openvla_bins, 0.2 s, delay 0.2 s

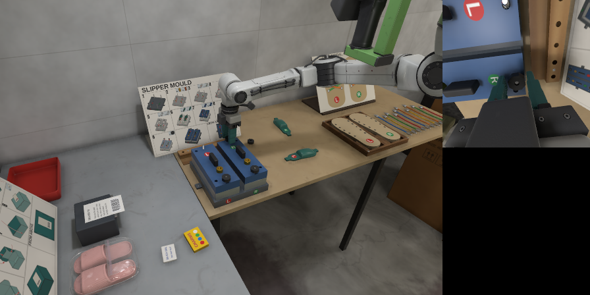R 30 -40 1140, -1 81 59, -48 -52 71, 38. Base. Camera 717, 1 -81 -58

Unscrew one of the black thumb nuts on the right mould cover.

128 128 128 127 202 181 102 128 128 128
